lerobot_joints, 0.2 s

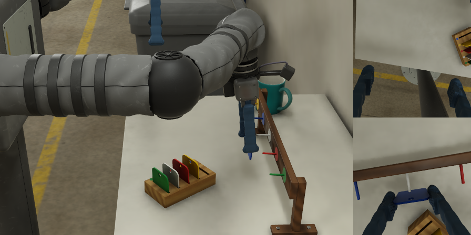R joints 92 8 -95 80 -125 100 -142, 567 50 954, 13 1 -99, 7 -100 0, 53. L joints 96 53 -63 129 -124 146 -153, 352 221 1144, 0 0 -100, 8 -100 0, 124. Camera 444 -989 1566, -3 88 -48, 100 4 0
{"right_j1.pos": 92.0, "right_j2.pos": 7.6, "right_j3.pos": -95.1, "right_j4.pos": 80.4, "right_j5.pos": -124.9, "right_j6.pos": 100.0, "right_j7.pos": -141.7, "right_grip.pos": 43, "left_j1.pos": 96.3, "left_j2.pos": 53.0, "left_j3.pos": -62.8, "left_j4.pos": 128.8, "left_j5.pos": -124.3, "left_j6.pos": 146.4, "left_j7.pos": -152.6, "left_grip.pos": 100}

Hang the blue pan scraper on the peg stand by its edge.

{"right_j1.pos": 91.9, "right_j2.pos": 7.2, "right_j3.pos": -95.2, "right_j4.pos": 79.2, "right_j5.pos": -124.7, "right_j6.pos": 99.7, "right_j7.pos": -142.5, "right_grip.pos": 36, "left_j1.pos": 96.3, "left_j2.pos": 53.0, "left_j3.pos": -62.8, "left_j4.pos": 128.8, "left_j5.pos": -124.3, "left_j6.pos": 146.4, "left_j7.pos": -152.6, "left_grip.pos": 100}
